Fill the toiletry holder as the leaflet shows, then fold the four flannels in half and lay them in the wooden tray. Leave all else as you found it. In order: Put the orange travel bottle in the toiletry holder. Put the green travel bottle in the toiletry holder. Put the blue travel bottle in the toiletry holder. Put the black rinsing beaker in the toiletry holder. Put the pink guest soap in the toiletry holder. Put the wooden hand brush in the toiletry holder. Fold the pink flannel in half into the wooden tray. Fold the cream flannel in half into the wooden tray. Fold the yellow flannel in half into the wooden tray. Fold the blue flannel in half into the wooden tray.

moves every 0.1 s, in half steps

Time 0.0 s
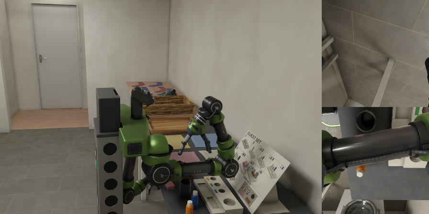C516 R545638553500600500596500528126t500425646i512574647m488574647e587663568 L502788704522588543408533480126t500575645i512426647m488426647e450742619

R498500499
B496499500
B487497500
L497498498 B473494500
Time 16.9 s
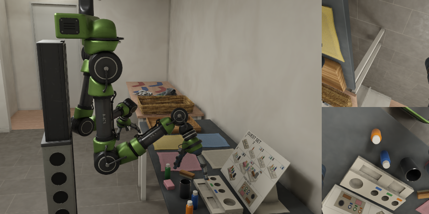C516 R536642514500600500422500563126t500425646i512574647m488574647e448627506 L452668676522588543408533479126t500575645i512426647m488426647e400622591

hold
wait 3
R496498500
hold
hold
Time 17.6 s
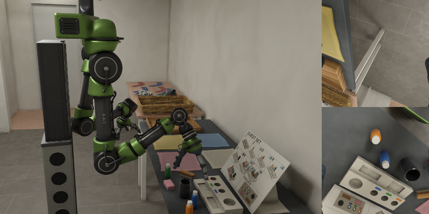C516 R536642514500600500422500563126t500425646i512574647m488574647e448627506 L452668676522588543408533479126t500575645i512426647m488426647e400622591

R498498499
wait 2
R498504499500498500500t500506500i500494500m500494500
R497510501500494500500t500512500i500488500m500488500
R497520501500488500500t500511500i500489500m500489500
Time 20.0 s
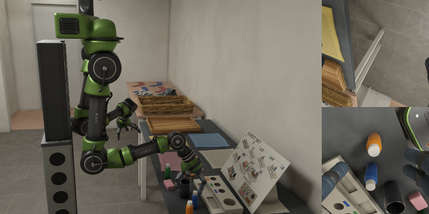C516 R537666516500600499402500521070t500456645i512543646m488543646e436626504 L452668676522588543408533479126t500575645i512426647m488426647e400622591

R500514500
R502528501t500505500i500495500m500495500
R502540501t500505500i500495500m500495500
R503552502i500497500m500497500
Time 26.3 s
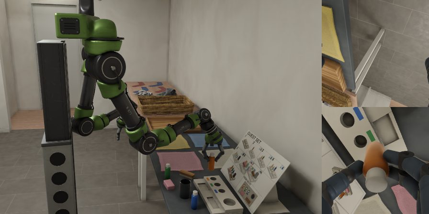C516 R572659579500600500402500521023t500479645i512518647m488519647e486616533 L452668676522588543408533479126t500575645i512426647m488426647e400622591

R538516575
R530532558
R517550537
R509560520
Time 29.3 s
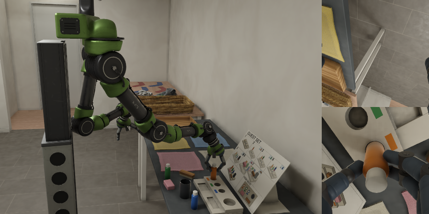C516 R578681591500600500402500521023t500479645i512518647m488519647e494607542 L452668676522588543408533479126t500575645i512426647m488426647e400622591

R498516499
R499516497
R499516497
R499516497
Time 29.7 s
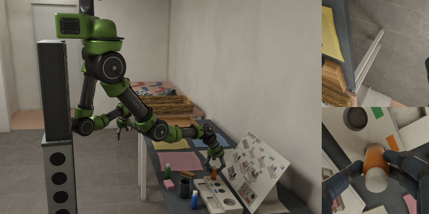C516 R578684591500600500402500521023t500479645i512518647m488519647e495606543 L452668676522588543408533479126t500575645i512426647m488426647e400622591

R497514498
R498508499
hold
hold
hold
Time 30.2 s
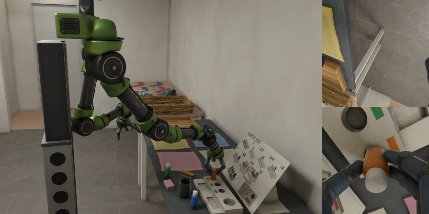C516 R578686591500600500402500521023t500479645i512518646m488519647e496606543 L452668676522588543408533479126t500575645i512426647m488426647e400622591

Rt500506498i500495498m500494498
Rt500501500i500499500m500499500
Rt500499500i500501500m500502500
Rt500498500i500503500m500503500
Rt500497500i500504500m500504500
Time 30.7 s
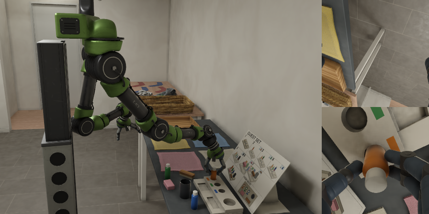C516 R578686591500600500402500521028t500476645i512520647m488522647e496606543 L452668676522588543408533479126t500575645i512426647m488426647e400622591

Rt500492500i500510500m500509500
Rt500488500i500513500m500512500
Rt500492500
Rt500496500
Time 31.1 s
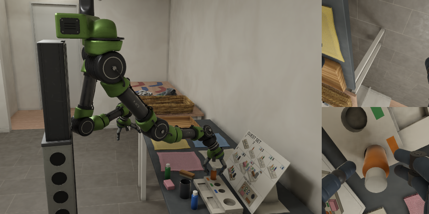C516 R578686591500600500402500521049t500466645i512532647m488532647e496606543 L452668676522588543408533479126t500575645i512426647m488426647e400622591

hold
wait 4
R498492499
R498484499
R498470499
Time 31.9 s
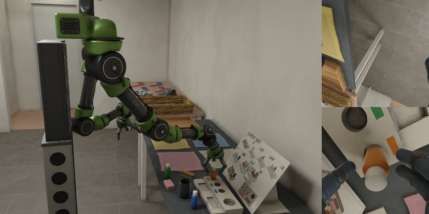C516 R578686591500600500402500521051t500465645i512534647m488534647e496606543 L452668676522588543408533479126t500575645i512426647m488426647e400622591

R498456496
R498442496
R497430498
R493424500
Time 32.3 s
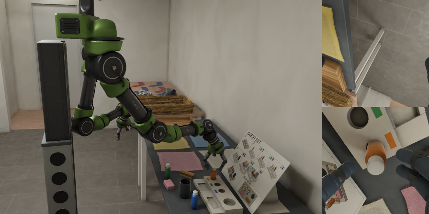C516 R578677591500600500402500521051t500465645i512534647m488534647e494608542 L452668676522588543408533479126t500575645i512426647m488426647e400622591

R482424503
R456442506500498500500
R432460512
R408480516499496502500
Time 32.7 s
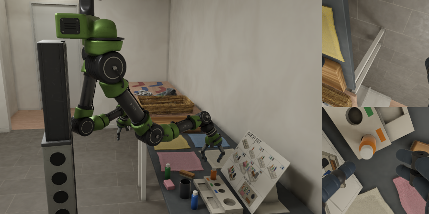C516 R573667592500600500402500520051t500465645i512534647m488534647e489611540 L452668676522588543408533479126t500575645i512426647m488426647e400622591

R397490519
R392496519
R391498520500498500500
R391498520
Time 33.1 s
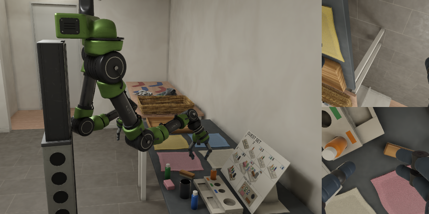C516 R555665596500600500402500519051t500465645i512534647m488534647e478617537 L451668676522588543408533479126t500575645i512426647m488426647e400622591

R391496520500498500500
R392496519
R392496519499496502500
R392498519
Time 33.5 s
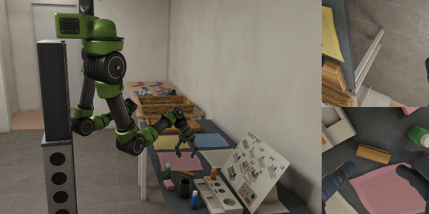C516 R537665599501600500402501518051t500465645i512534647m488534647e469621533 L452668676522588543408533479126t500575645i512426647m488426647e400622591

R394498520
R402498518502498501500
R413500515
R434512511500498500500
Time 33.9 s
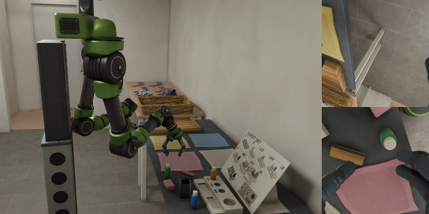C516 R522665603500600500401500516051t500465645i512534647m488534647e462623531 L451668676522588543408533479126t500575645i512426647m488426647e400622591

R454522507
R475528503
R488524500
hold
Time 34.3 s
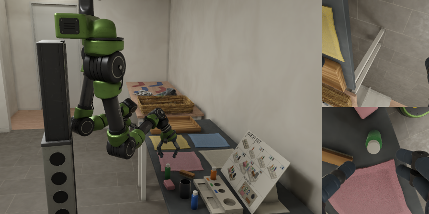C516 R515669604500600500401501516051t500465645i512534647m488534647e460623530 L452668676522588543408533479126t500575645i512426647m488426647e400622591

hold
hold
hold
R499504497
R500512496
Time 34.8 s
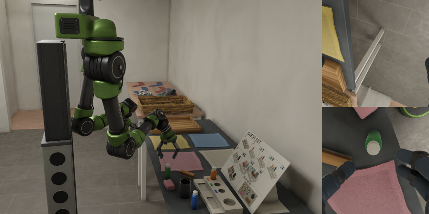C516 R515670604500600500401500516051t500465645i512534647m488534647e460623530 L452668676522588543408533479126t500575645i512426647m488426647e400622591

R502524492
R504532490
R504542490
R502548492
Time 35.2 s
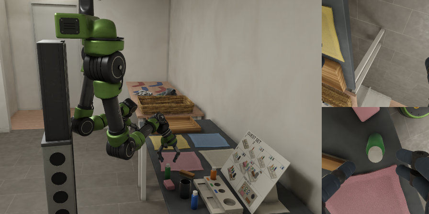C516 R516676603500600500401500516051t500465645i512534647m488534647e460624529 L452668676522588543408533479126t500575645i512426647m488426647e400622591

R501552494
R500554496
R498550496
R499546497
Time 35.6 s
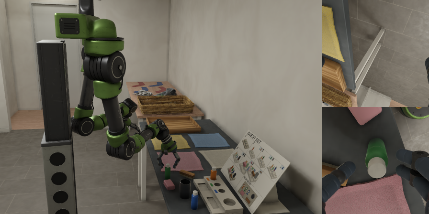C516 R516685603500600499401500516051t500465645i512534647m488534647e460624528 L452668676522588543408533479126t500575645i512426647m488426647e400622591

R499534497
R499524497
R498512499
hold
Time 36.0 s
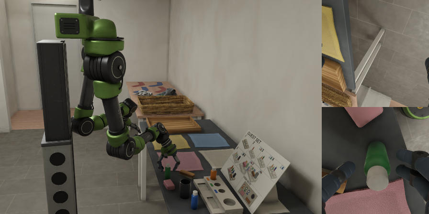C516 R516689603500600500401500516051t500465645i512534647m488534647e460624529 L452668676522588543408533479126t500575645i512426647m488426647e400622591

hold
hold
Rt500504500i500496500m500495500
Rt500505500i500495500m500494500
Rt500505500i500495500
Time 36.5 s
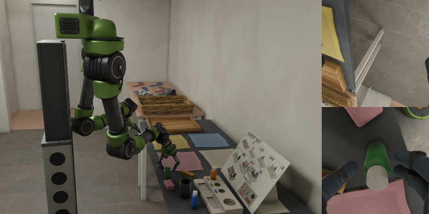C516 R516689603500600500401500516044t500469645i512531647m488530647e460624529 L452668676522588543408533479126t500575645i512426647m488426647e400622591

Rt500505500i500495500m500494500
Rt500505500i500495500m500494500
Rt500505500i500495500m500494500
Rt500505500i500495500m500494500
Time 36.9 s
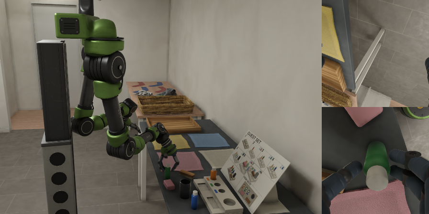C516 R516689603500600500401500516032t500475645i512525647m488523647e460624529 L452668676522588543408533479126t500575645i512426647m488426647e400622591

Rt500505500i500495500m500494500
Rt500505500i500495500m500494500
Rt500501500i500495500m500497499
Ri500499500
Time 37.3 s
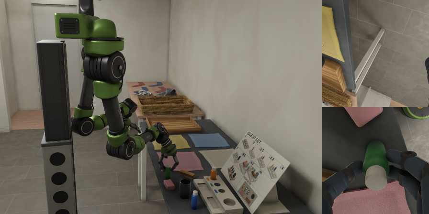C516 R516689603500600500401500516026t500477646i512521647m488520647e460624529 L452668676522588543408533479126t500575645i512426647m488426647e400622591

Rt500506498i500496499m500494498
Rt500512496i500493497m500491497
Rt500515495i500490497m500489497
Rm500489496
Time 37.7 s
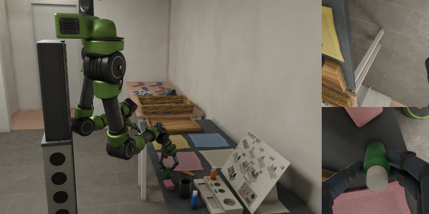C516 R516689603500600500401500516023t500479645i512520647m488519647e460624529 L452668676522588543408533479126t500575645i512426647m488426647e400622591

Rt500512496
Ri500490497
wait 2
R499492497
R498482496
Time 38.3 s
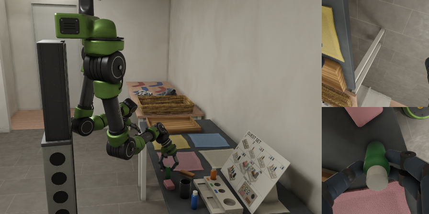C516 R516689603500600500401500516023t500480645i512520647m488519647e460624529 L452668676522588543408533479126t500575645i512426647m488426647e400622591

R498466496
R498450499
R501434498
R505424496
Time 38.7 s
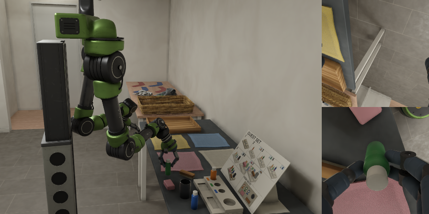C516 R516680602500600500401500516023t500480645i512520647m488519647e460624528 L452668676522588543408533479126t500575645i512426647m488426647e400622591

R521424489
R540432480
R569452472
R589472463
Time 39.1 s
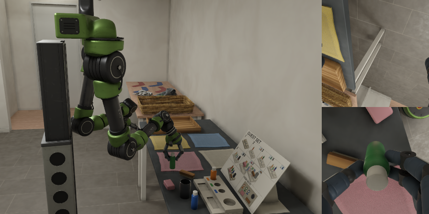C516 R522671600500600500401500516023t500480645i512520647m488519647e462623528 L451668676522588543408533479126t500575645i512426647m488426647e400622591

R603488458
R607494455
R608496454
R608496454
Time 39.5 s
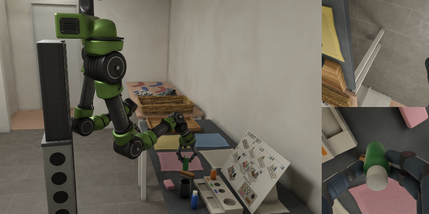C516 R542669592500600500401500516023t500480645i512520647m488519647e468622529 L452668676522588543408533479126t500575645i512426647m488426647e400622591

R607496455
R607496455
R609496456
R609496456
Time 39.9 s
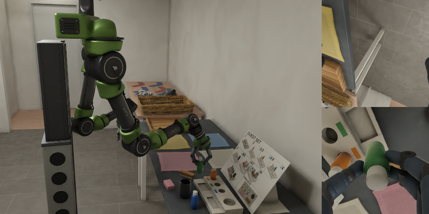C516 R560669585500600500401500515023t500480645i512520647m488519647e477619531 L452668676522588543408533479126t500575645i512426647m488426647e400622591

R604496456
R597496456
R584502462
R568510469
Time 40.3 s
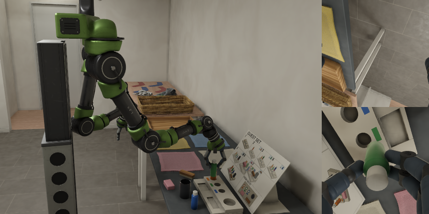C516 R577669578500600500401500516023t500480645i512520647m488519647e487615532 L452668676522588543408533479126t500575645i512426647m488426647e400622591

R545526481
R523538489
R508538495
R501530498
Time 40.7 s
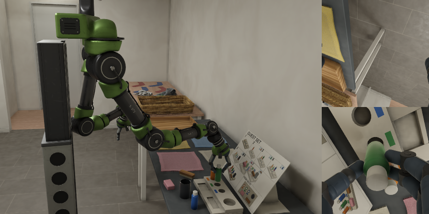C516 R581675576500600500401500516023t500480645i512520647m488519647e491613533 L452668676522588543408533479126t500575645i512426647m488426647e400622591

R498516499
hold
hold
hold
R497504501
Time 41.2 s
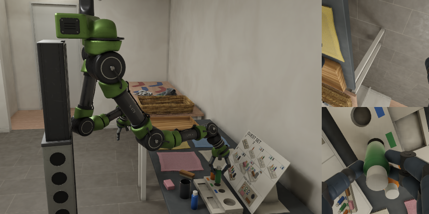C516 R581677576500600500401500516023t500480645i512520647m488519647e491613533 L452668676522588543408533479126t500575645i512426647m488426647e400622591

R497512501
R497518501
R498518499
R498518499
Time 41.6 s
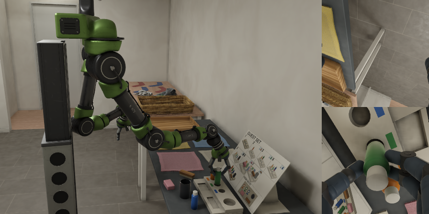C516 R581679576500600500401500515023t500480645i512520647m488519647e491613533 L452668676522588543408533479126t500575645i512426647m488426647e400622591

R499516497
R498516499
R498518499
R498518499
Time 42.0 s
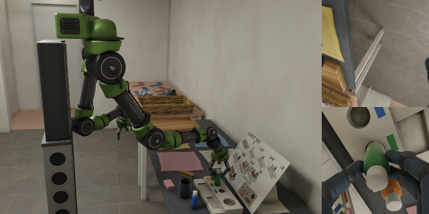C516 R581682576500600500401500516023t500480645i512520647m488519647e492612534 L452668676522588543408533479126t500575645i512426647m488426647e400622591

R498518499
R498516499
R498514499
R498510499
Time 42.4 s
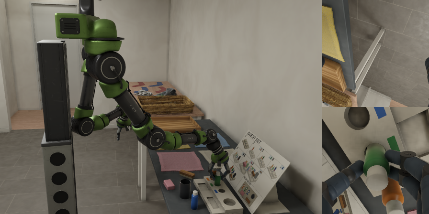C516 R581686576500600500401500516023t500480645i512520647m488519647e492612534 L452668676522588543408533479126t500575645i512426647m488426647e400622591

Ri500489496m500490497
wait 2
Rt500506498i500495498m500495498
Rt500501500i500500501m500499500
Rt500499500i500502500m500502500
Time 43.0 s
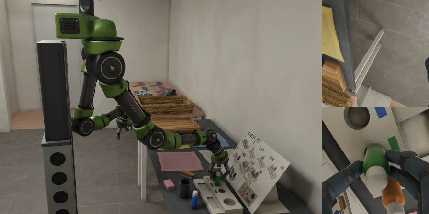C516 R581686577500600500401500516025t500478645i512521647m488520647e493612534 L452668676522588543408533479126t500575645i512426647m488426647e400622591

Rt500498500i500503500m500503500
Rt500497500i500504500m500504500
Rt500492500i500508500m500509500
Rt500488500i500511500m500512500
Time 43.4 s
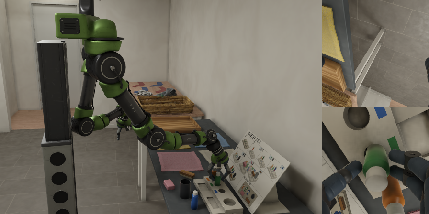C516 R581686576500600500401500516033t500474645i512525647m488524647e492612534 L452668676522588543408533479126t500575645i512426647m488426647e400622591

Rt500491500
Rt500495500
hold
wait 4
R499490497
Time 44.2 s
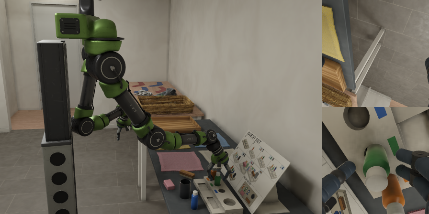C516 R581686577500600500401500516051t500465645i512534647m488534647e492612534 L452668676522588543408533479126t500575645i512426647m488426647e400622591

R499482497
R498466499
R498452499
R498434499
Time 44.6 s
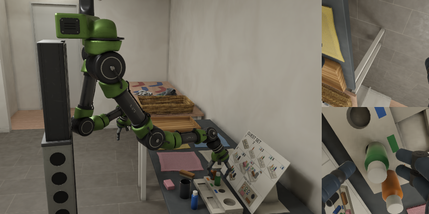C516 R581682576500600500401500516051t500465645i512534647m488534647e492612534 L452668676522588543408533479126t500575645i512426647m488426647e400622591

R498422496
R488418488
R476426474
R458450451
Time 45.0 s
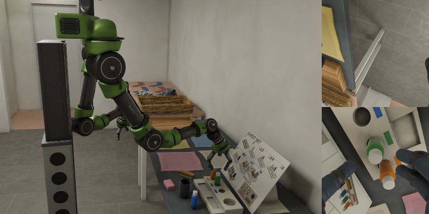C516 R580669575500600500401501516051t500465645i512534647m488534647e489614532 L452668676522588543408533479126t500575645i512426647m488426647e400622591

R441472431
R427490416
R423496411
R422498410
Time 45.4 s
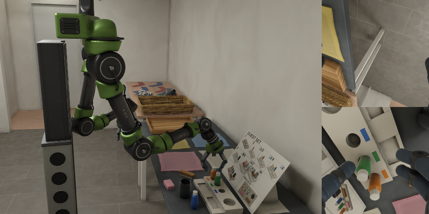C516 R569666563501600500401501516051t500465645i512534647m488534647e477621523 L452668676522588543408533479126t500575645i512426647m488426647e400622591

R422500410
R422500410
R423500411
R429502417
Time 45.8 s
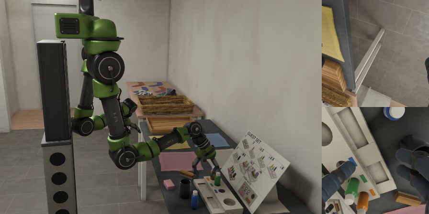C516 R556666548501600500401501515051t500465645i512534647m488534647e462626513 L452668676522588543408533479126t500575645i512426647m488426647e400622591

R436508425
R450524444
R466540463
R482552480
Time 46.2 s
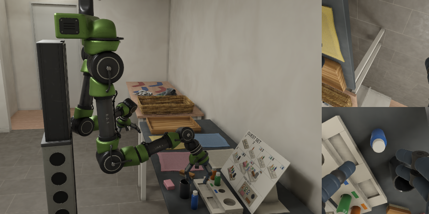C516 R547669537500600500401500515051t500465645i512534647m488534647e451627507 L451668676522588543408533479126t500575645i512426647m488426647e400622591

R492560490
R496564495
R498564499
R497560501
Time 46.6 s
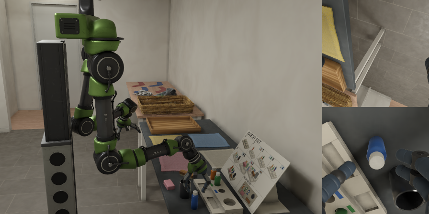C516 R546680536500600500401500516051t500465645i512534647m488534647e449627506 L452668676522588543408533479126t500575645i512426647m488426647e400622591

R497556501
R497546501
R498534499
hold
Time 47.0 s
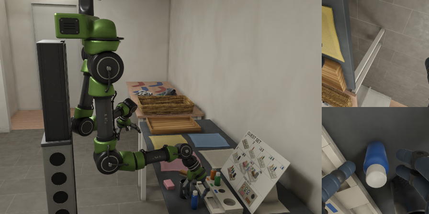C516 R546688536500600500401500515051t500465645i512534647m488534647e449627506 L452668676522588543408533479126t500575645i512426647m488426647e400622591

hold
hold
hold
Rt500505500i500495500m500495500
hold
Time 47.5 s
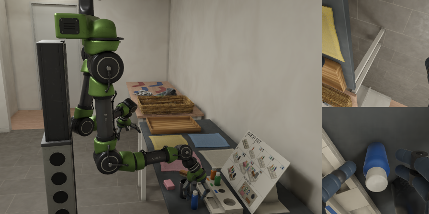C516 R546689536500600500401500515050t500466645i512533647m488533647e449627506 L452668676522588543408533479126t500575645i512426647m488426647e400622591

Rt500505500i500495500m500495500
Rt500505500i500495500m500494500
Rt500505500i500495500m500494500
Rt500505500i500495500m500494500
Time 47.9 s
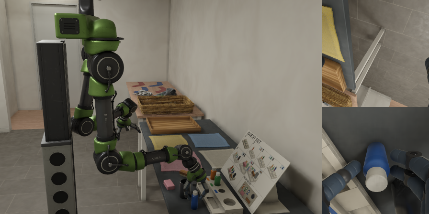C516 R546689536500600500401500515035t500474645i512526647m488525647e449627506 L452668676522588543408533479126t500575645i512426647m488426647e400622591

Rt500505500i500495500m500494500
Rt500505500i500495500m500494500
Rt500505500i500495500m500494500
Rt500499500i500495500m500499500
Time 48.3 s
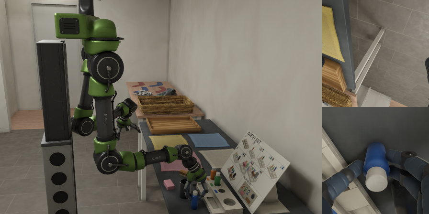C516 R546689536500600500401500515026t500478646i512521647m488521647e449627506 L452668676522588543408533479126t500575645i512426647m488426647e400622591

Rt500499500i500495500
Rt500504499i500498499m500496499
Rt500511497i500496498m500492498
Rt500512496i500495498m500491497
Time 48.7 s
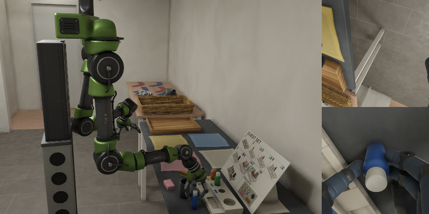C516 R546689536500600500401500515024t500478645i512519647m488520647e449627506 L452668676522588543408533479126t500575645i512426647m488426647e400622591

Ri500494498
Rm500491497
Ri500493498m500490497
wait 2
R498492499t500510497
R498484499i500492498m500489497
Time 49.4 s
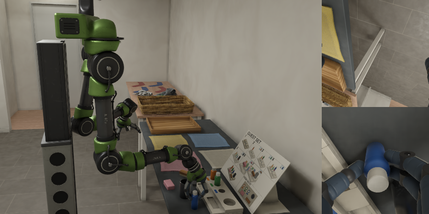C516 R546689536500600500401500515023t500479645i512519647m488520647e449627506 L452668676522588543408533479126t500575645i512426647m488426647e400622591

R498470499
R498458499i500492497m500489496
R500442500t500511497
R502432501t500512496i500491497m500488496
